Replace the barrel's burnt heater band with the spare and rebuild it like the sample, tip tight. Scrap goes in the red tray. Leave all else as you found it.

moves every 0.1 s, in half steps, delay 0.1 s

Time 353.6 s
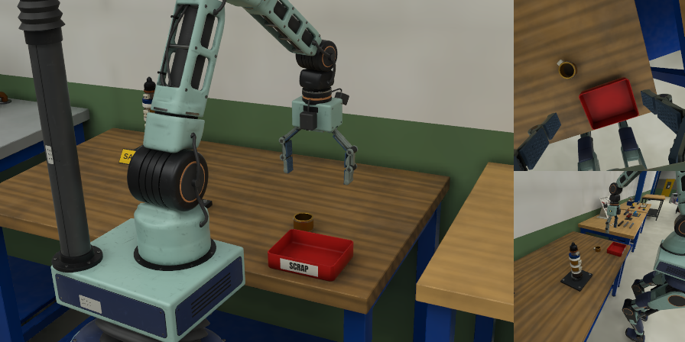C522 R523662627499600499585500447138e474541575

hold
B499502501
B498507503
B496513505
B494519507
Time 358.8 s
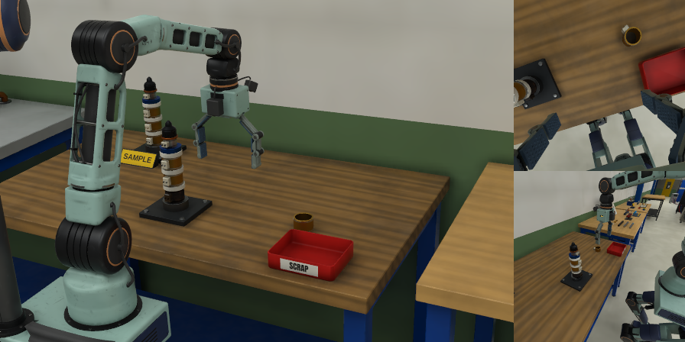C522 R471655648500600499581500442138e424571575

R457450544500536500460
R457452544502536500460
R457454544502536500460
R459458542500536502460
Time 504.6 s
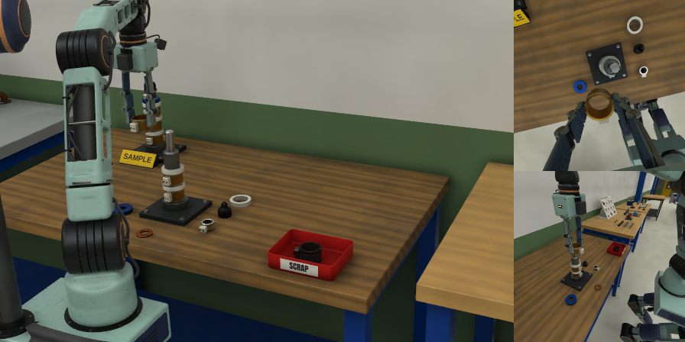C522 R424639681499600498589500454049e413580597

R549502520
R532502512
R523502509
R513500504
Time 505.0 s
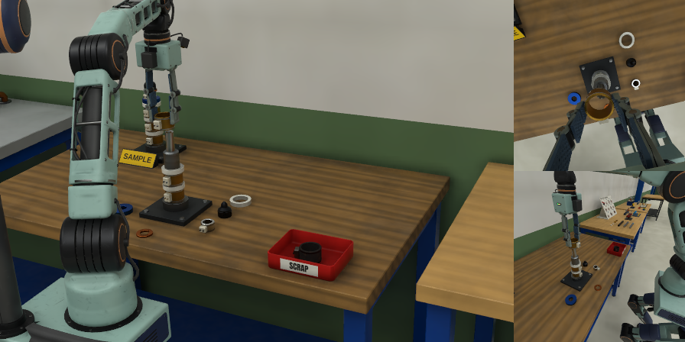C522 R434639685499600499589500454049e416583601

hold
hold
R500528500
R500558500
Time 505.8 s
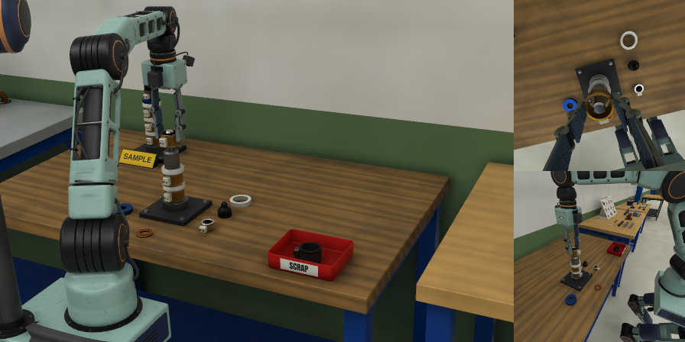C522 R435654685499600499589500454049e416583600

R498530498
R500536498
R500542500
R500540502
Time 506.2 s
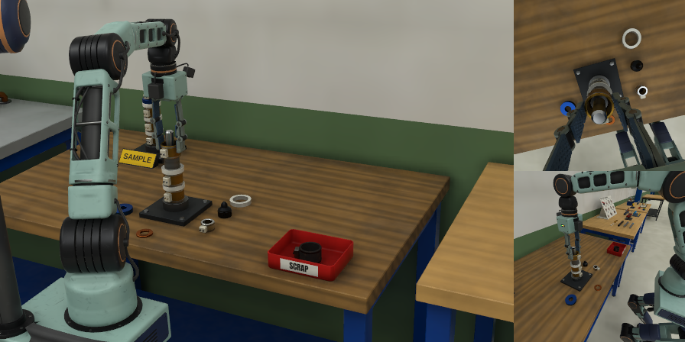C522 R435661685499600499589500454049e416583600

R500532500
R500522500
R500514500
hold
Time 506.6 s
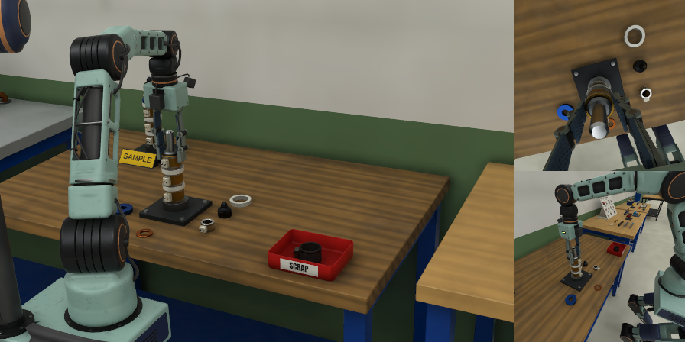C522 R435666685499600499589500454049e416583601

hold
R500500500
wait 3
R500500500500500500517
hold
hold
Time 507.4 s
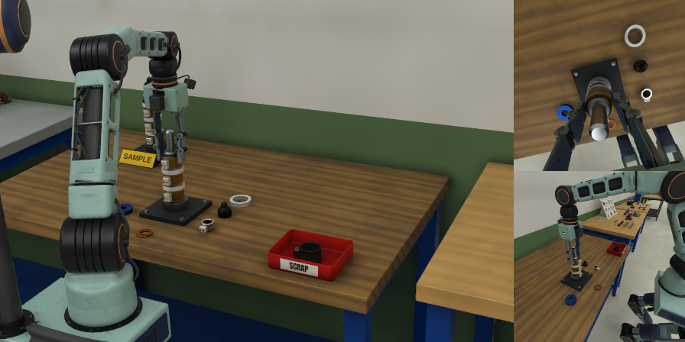C522 R435666685499600499589500454053e416583601

hold
hold
hold
R500492500
R500470500
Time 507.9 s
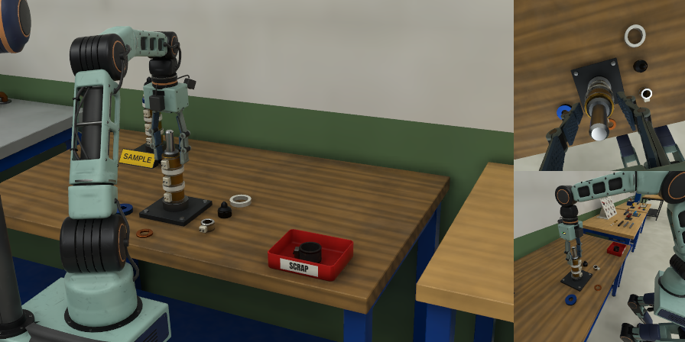C522 R434666685499600499589500454066e416583601

R500444500
R502418500
R510404503500500498500
R533412506
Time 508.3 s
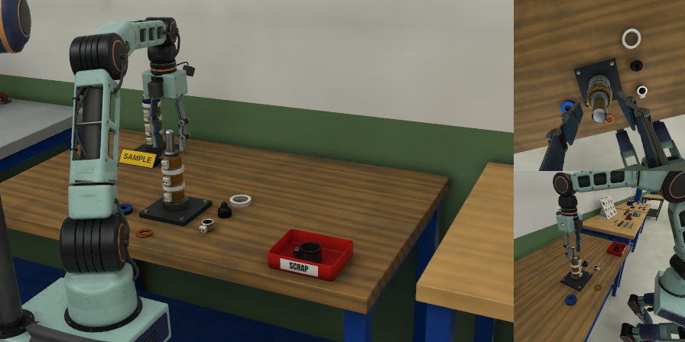C522 R435652685499600499589500454066e416582600

R560442512500500500514
R585482519
R598516521
R596542521498500500500
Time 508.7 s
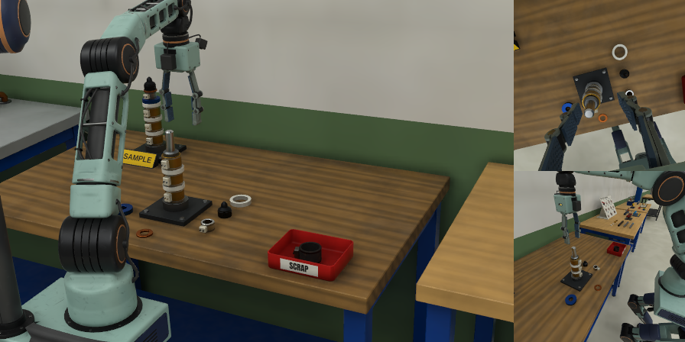C522 R449642688500600500589500454079e424588607

R583560519
R567578515
R554590511
R542596509
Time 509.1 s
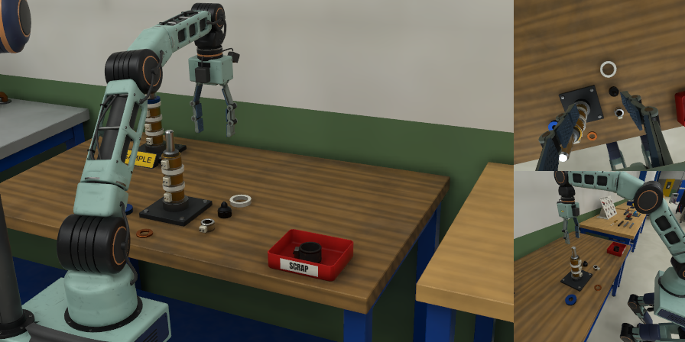C522 R466657692499600498589500454080e431595613

R535602507
R533602508
R529598508
R525592507
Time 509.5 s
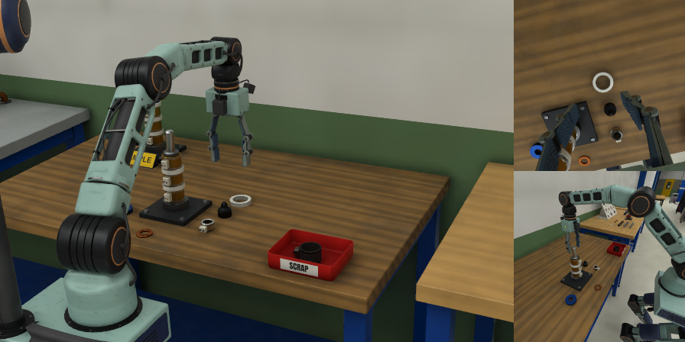C522 R474679694499600499589500453080e435600617

R519578504
R510558501
R502536502
R500514500
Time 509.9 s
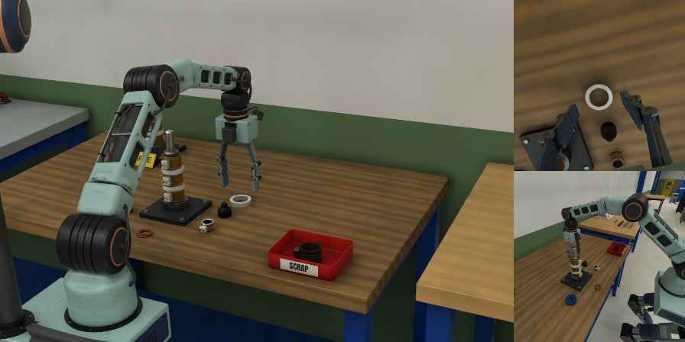C522 R477694694499600499588500453080e437604620

hold
hold
hold
R500514500500500500495
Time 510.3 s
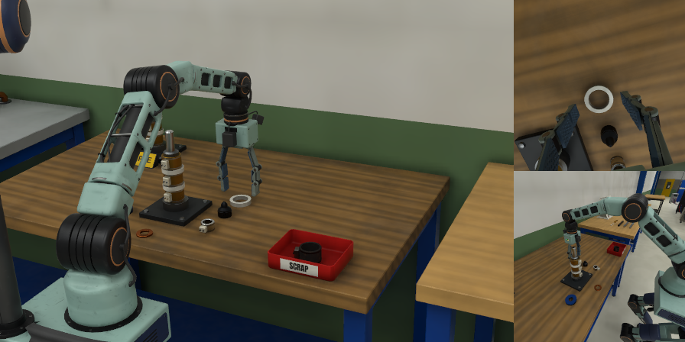C522 R477695694500600499589500453080e437604620

R500528500
R500532500
R500524500
R500512500
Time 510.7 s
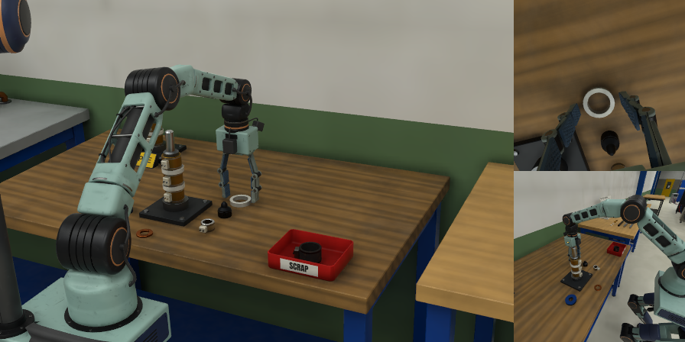C522 R477701694499600499588500453075e437606621

R500506500
hold
hold
R500498500500500500477
hold
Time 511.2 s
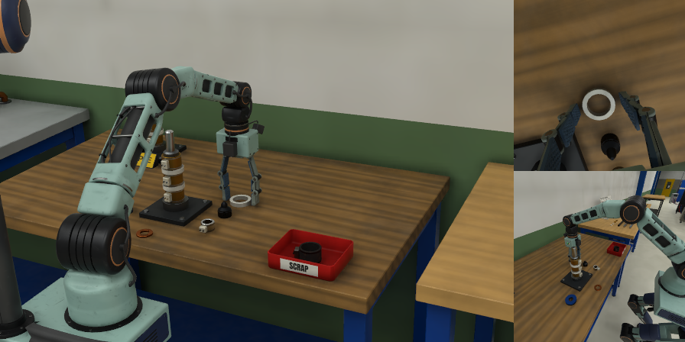C522 R477702694499600499588500453075e437606621

hold
hold
hold
hold
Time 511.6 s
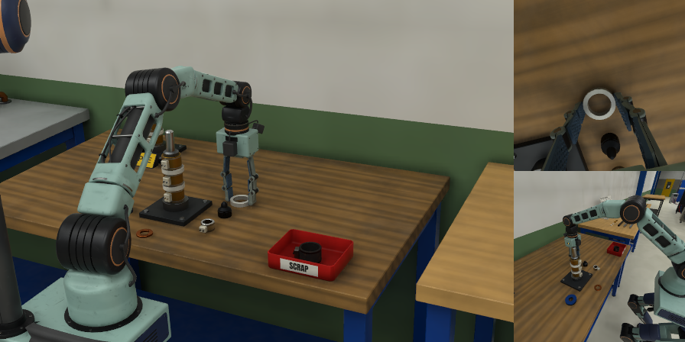C522 R477701694499600499588500453057e437606621

R500496500500500500493
R498474500500500500504
R498446500
R494416499
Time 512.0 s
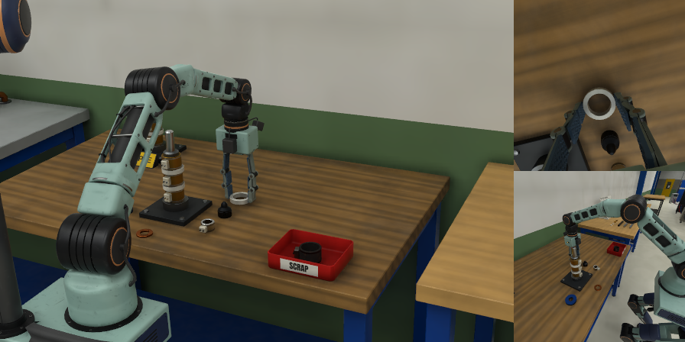C522 R477696694500600499589500453057e437604620

R488400498
R479390497
R473394494
R473394492
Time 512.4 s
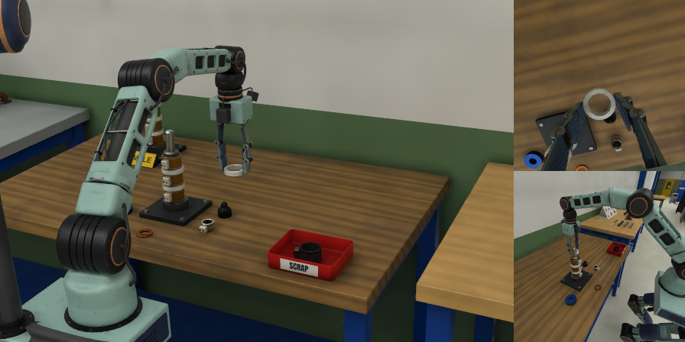C522 R473673694500600499589500454057e434598615

R471396492
R463398493
R452404490
R433422485
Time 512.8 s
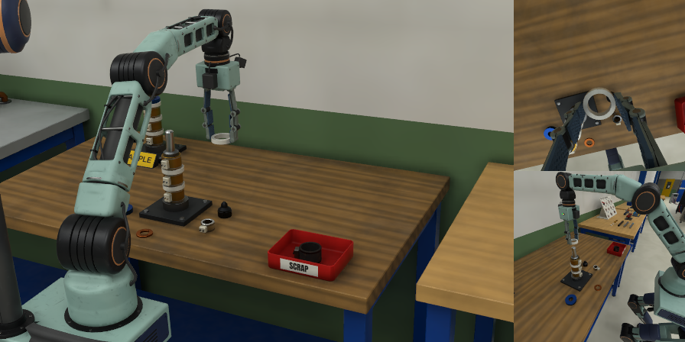C522 R465650692500600499589500453057e431594612

R417442483
R403466481e445462465
R404488479
R419500483
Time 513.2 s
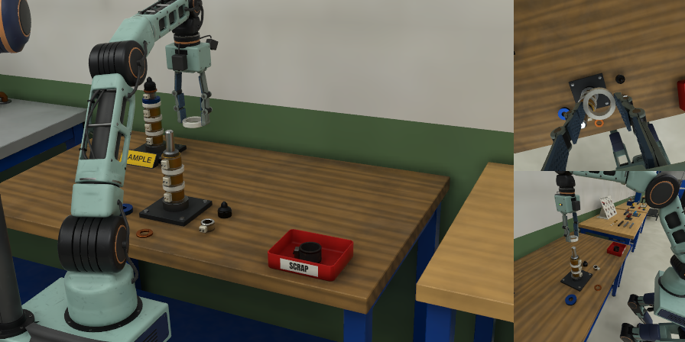C522 R445642687500600499589499454057e420586605

R442502488
R460502491
R475500493
R488502498
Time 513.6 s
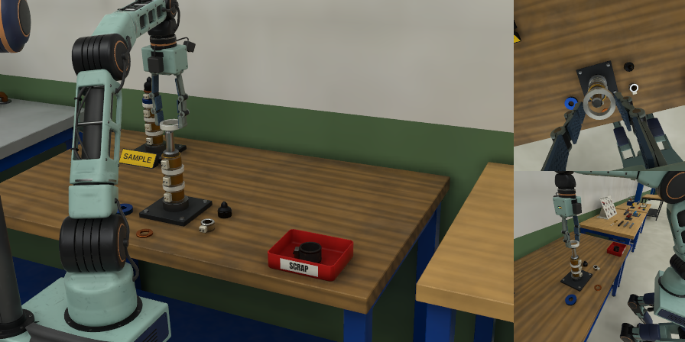C522 R435642685500600499589500453057e416583601

hold
R500500500
hold
R500504500
R500530500
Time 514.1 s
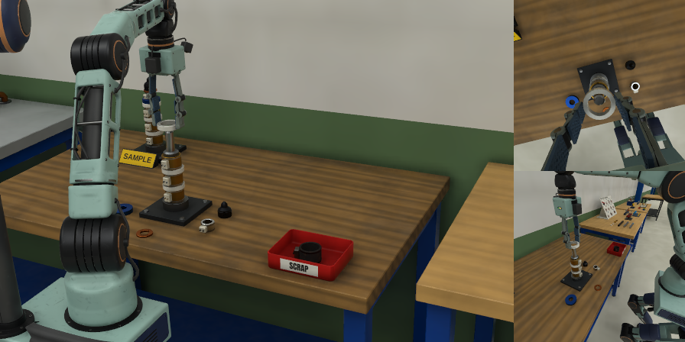C522 R435643685500600499589500454057e416583600

R500558500
R500568500
R500560500502500500500
R500542500
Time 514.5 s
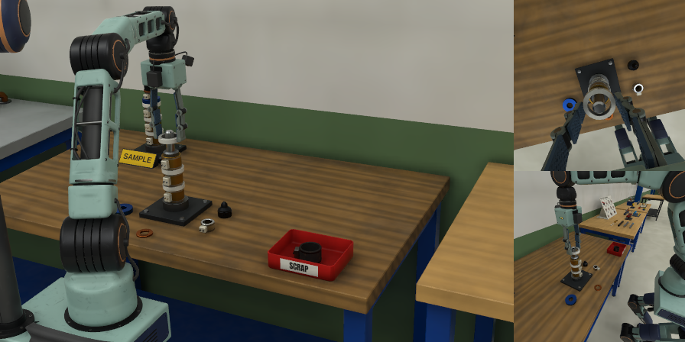C522 R435655685500600499589500453057e416582600

R500526500
R500518500
R500516502
R500510500
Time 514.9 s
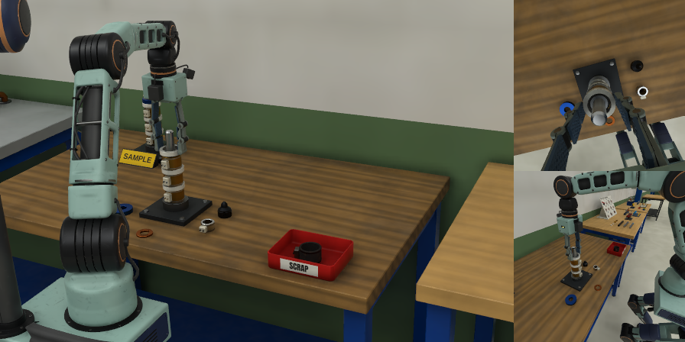C522 R435661685500600499589500453057e416582600

R500506500
hold
hold
R500500500
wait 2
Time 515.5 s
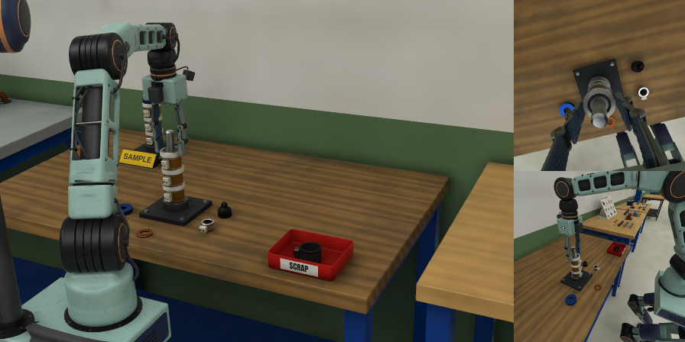C522 R435661685500600499589500453057e416582600

hold
R500500500500500500517
hold
hold
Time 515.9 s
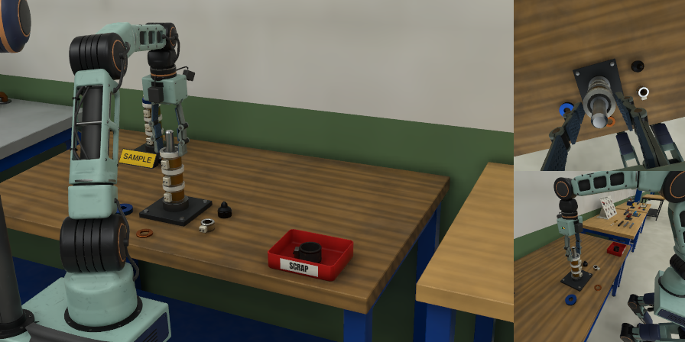C522 R435661685500600500589500453070e416582600

hold
R500492500
R500470500
R498444500
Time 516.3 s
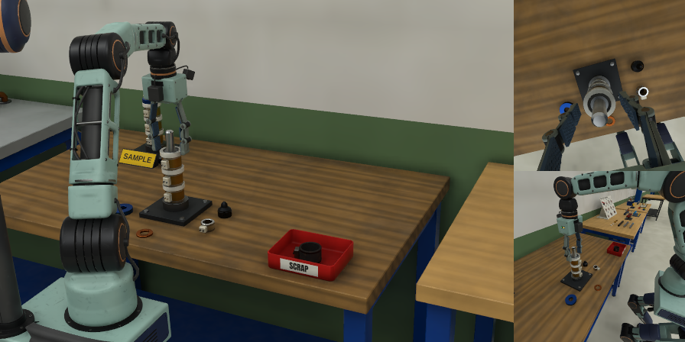C522 R434658685500600499589500453074e416582600

R496416501
R478416501
R440448504
R408490506498500500504
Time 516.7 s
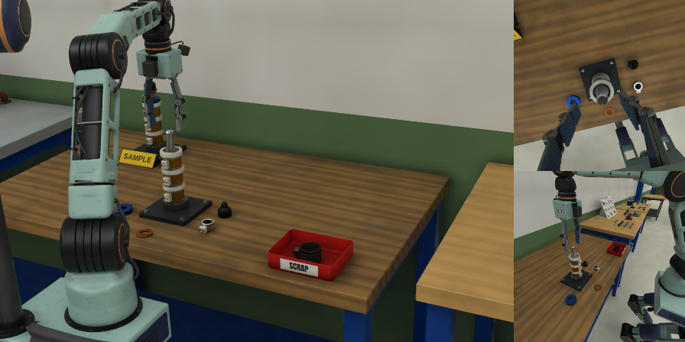C522 R429643686500600500589500453074e414582599

R400526507
R410554506
R430578505
R448592503
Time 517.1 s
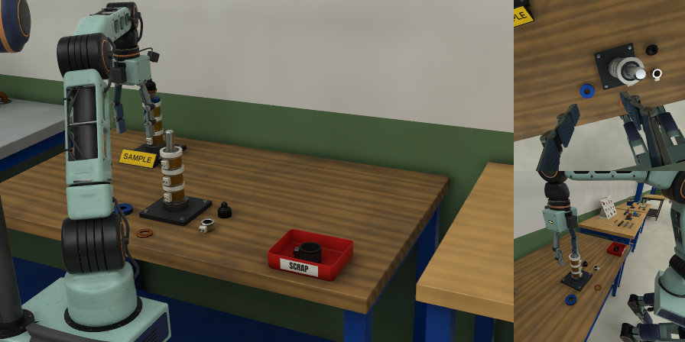C522 R410653687500600499589499453078e408582600

R464598503
R470604502
R470606502
R474602501
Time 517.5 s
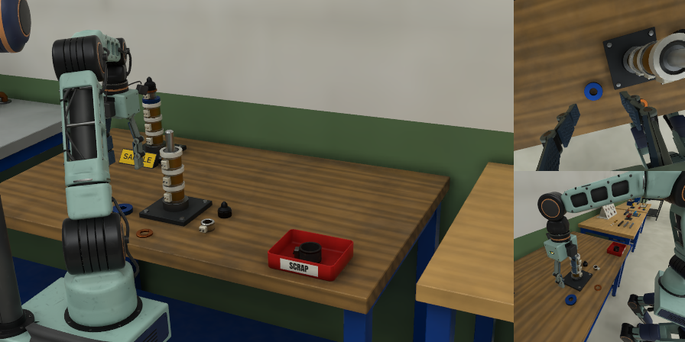C522 R402676687500600498588499453078e405585603

R478594503
R484584502
R490560501
R496534501
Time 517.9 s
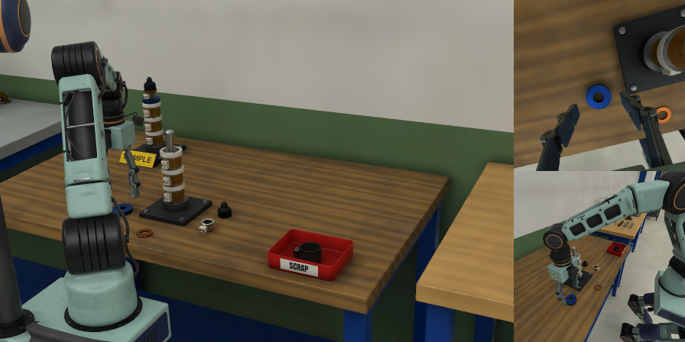C522 R399693688500600499588499453078e403589608

R500516500
hold
hold
hold
R500512498500500500495
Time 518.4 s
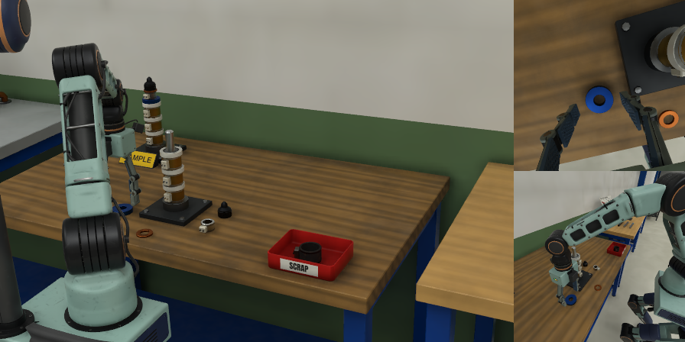C522 R399695688500600499588500453078e403589608

R500526498
R500530500
R500524500
R500514500
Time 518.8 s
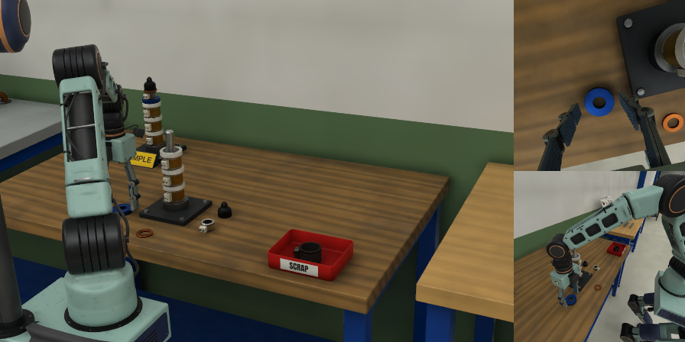C522 R399700687500600499588499453073e403590610

R500506500
hold
R500500500500500500477
hold
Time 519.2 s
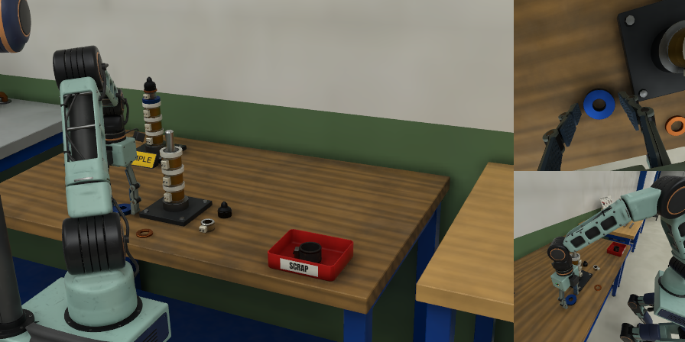C522 R399702687500600499588499453073e403591610

hold
hold
hold
hold
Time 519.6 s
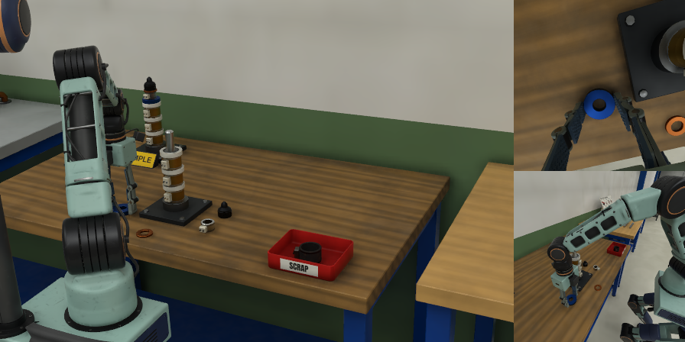C522 R399701687500600499588499453055e403591610

R500496500500500500493
R500476500500500500504
R502450500
R504422499
R508406499
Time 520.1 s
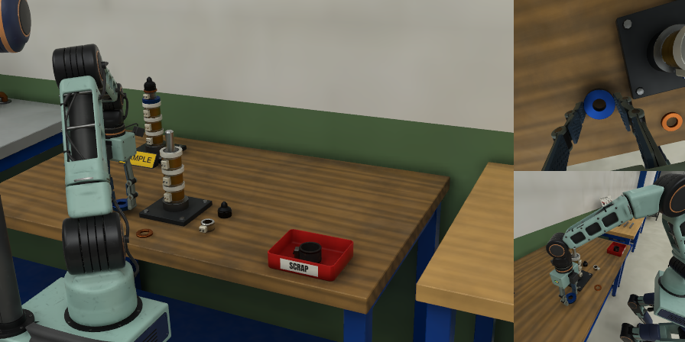C522 R399694687500600499589500453055e403588607

R516398498
R522398497
R524396499
R524398499
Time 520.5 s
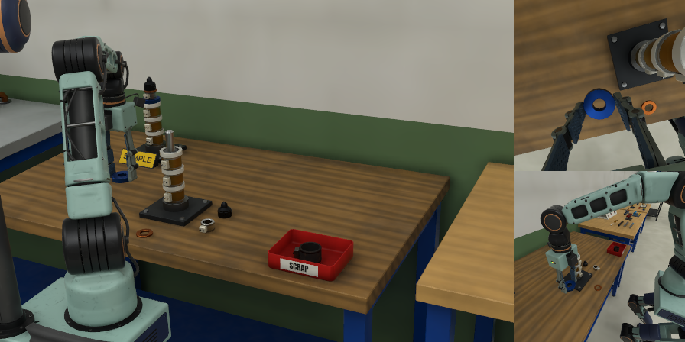C522 R402672687500600499589500453055e406583601

R528402498500500500500
R534406497
R552414497
R570430495
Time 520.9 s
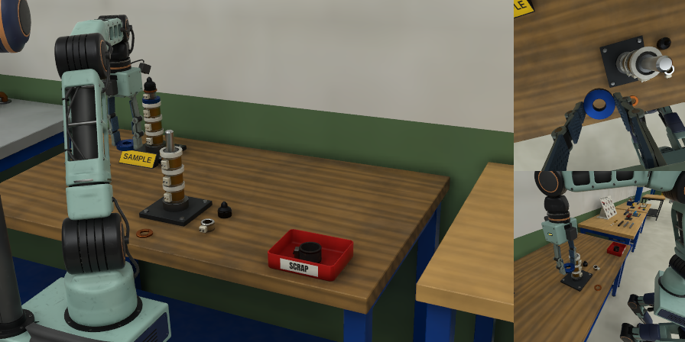C522 R409651687500600500589500454055e409582599

R586456494
R586480494e521504505
R574494496e515504506
R552500497e515502504
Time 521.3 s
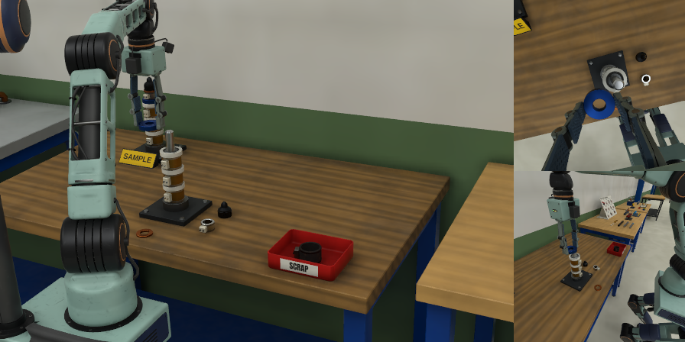C522 R427642686499600499589500453055e414582600

R536502497
R526502499
R514500500
hold
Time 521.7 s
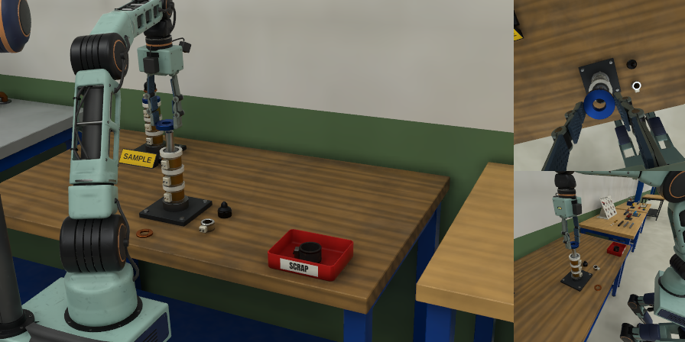C522 R434643685499600499589500454055e416582600

hold
hold
R500506500
R500512500
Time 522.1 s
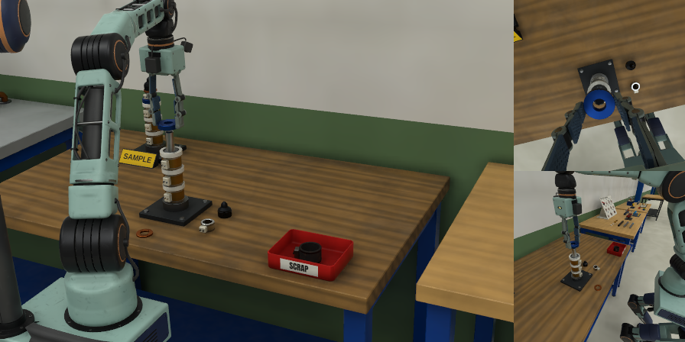C522 R435643685500600499589500454055e416582600

R500516500
R500520500
R500534498
R500546500
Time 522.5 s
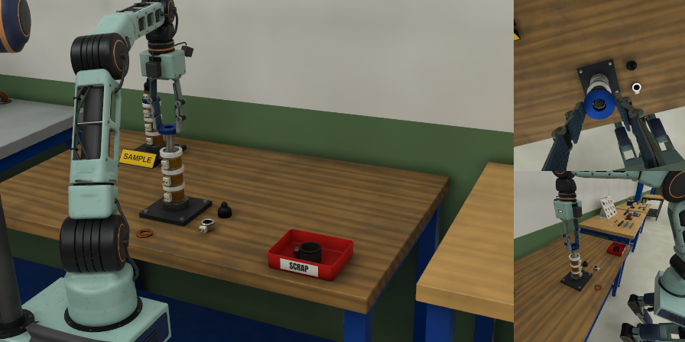C522 R435647685500600499589500454055e416582600

R500546500
R500542500
R500530500
R500520500
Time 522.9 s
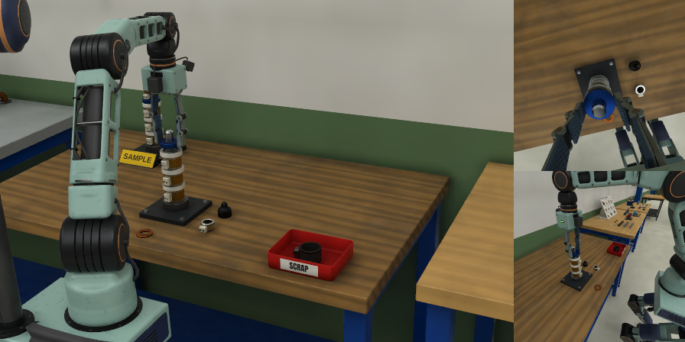C522 R435657685500600499589500453055e416582600

hold
R500504500
hold
hold
R500500500
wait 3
R500500500500500500517
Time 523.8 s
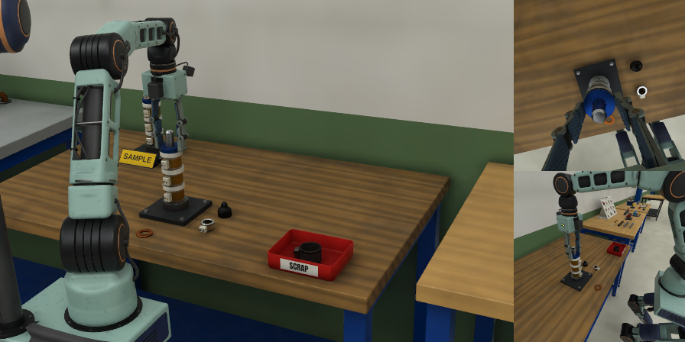C522 R435658685500600499589500453055e416582600

hold
hold
hold
R500492500
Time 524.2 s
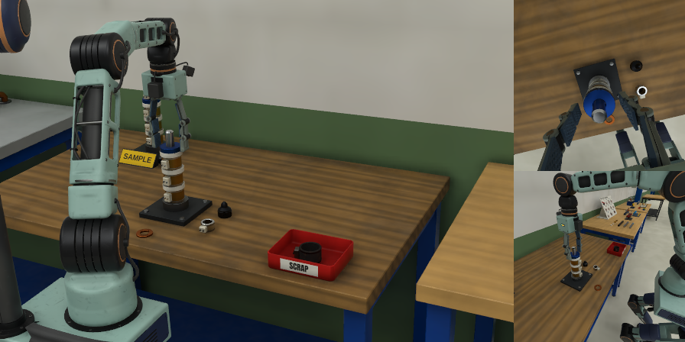C522 R435658685500600499589500454072e416582600

R500472500
R502448498
R507424489
R519426473500500500484
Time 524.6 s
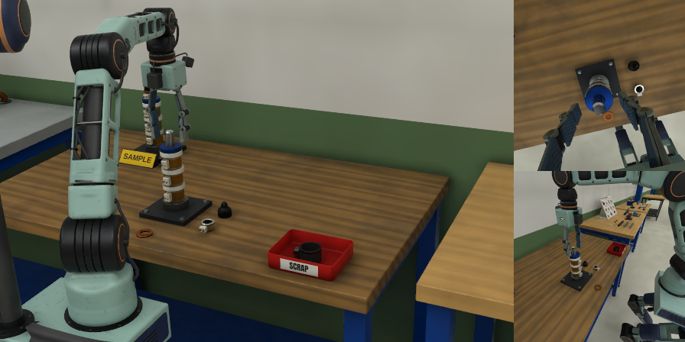C522 R435648684500600499589500454072e416581598

R541460448
R555502432
R559532426
R550554435
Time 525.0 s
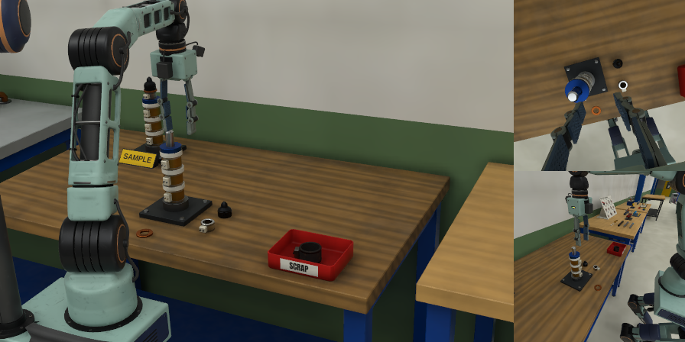C522 R445645671499600500589500454056e419576587

R541574448
R531586463
R525594472
R519600475
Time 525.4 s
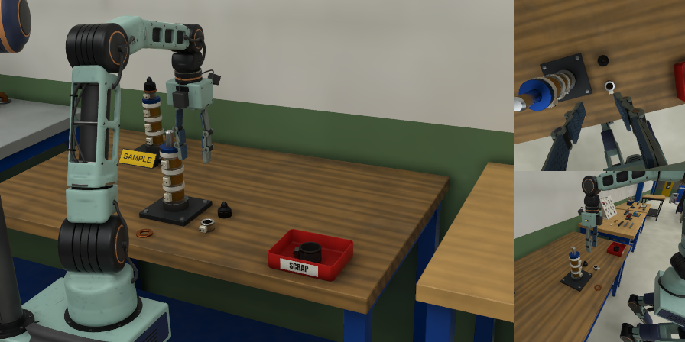C522 R453663662499600500589500454056e420574583

R517600478
R517596479
R514586484
R509574489
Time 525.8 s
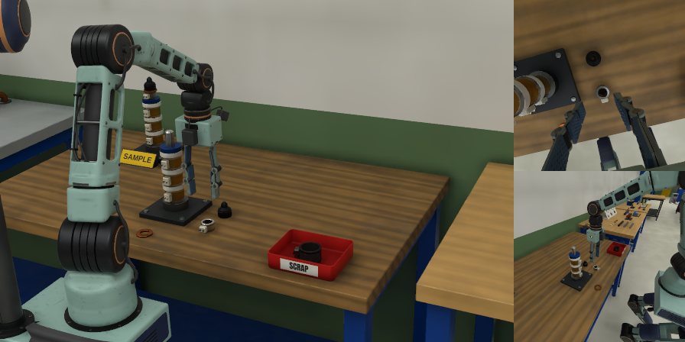C522 R456684658499600499589500454056e422576587

R503554496
R502534498
R500512500
hold
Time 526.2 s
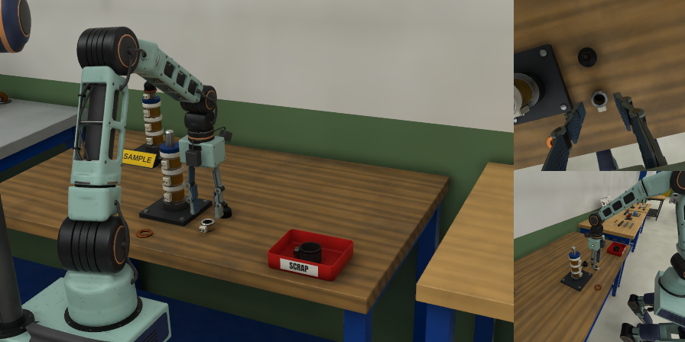C522 R457693657500600500588500453056e423577590

hold
hold
R500518500500498500495
R500536500
R500540500500498500500
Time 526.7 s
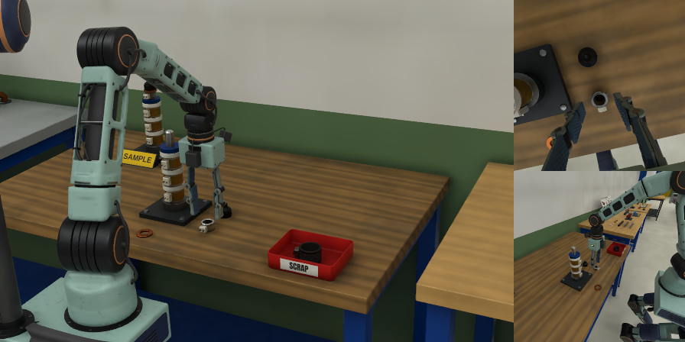C522 R457695657500600500589500454051e423578591

R500528500
R500516500
R500508500
hold
